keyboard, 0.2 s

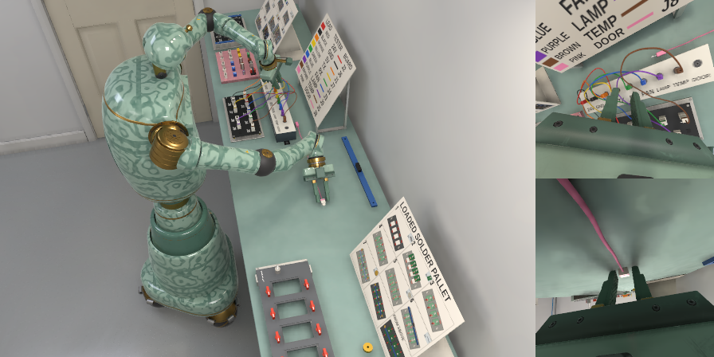R 135 1433 1232, 13 68 -72, 98 0 18, 26. L -18 1277 1739, 26 94 24, -40 33 -86, 22. Base. Camera 1448, -4 73 68, 100 5 0

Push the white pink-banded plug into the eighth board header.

R> f1 w1 x26
